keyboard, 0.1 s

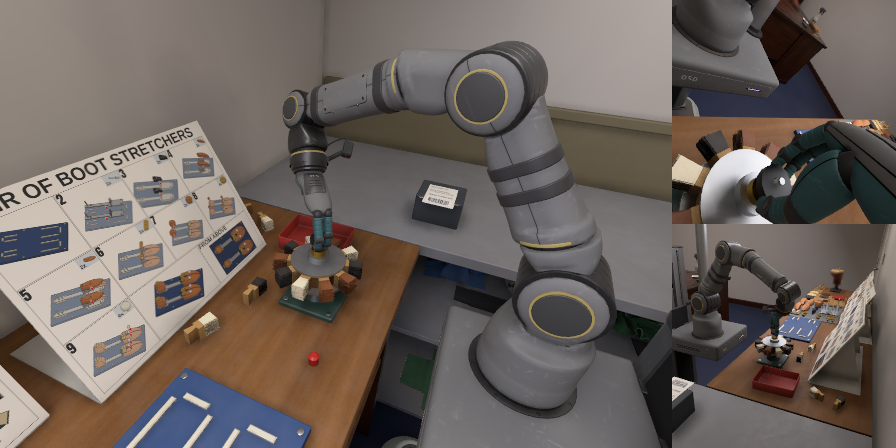R -9 350 514, 1 100 1, 19 1 -98, 26, tips 13 20 104, 20 58 105, 5 58 105. Base. Camera 486, 3 53 85, 100 -6 0

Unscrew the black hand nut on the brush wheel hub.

> x14 thumb -2 -8 2 index 1 4 1 middle 0 3 1
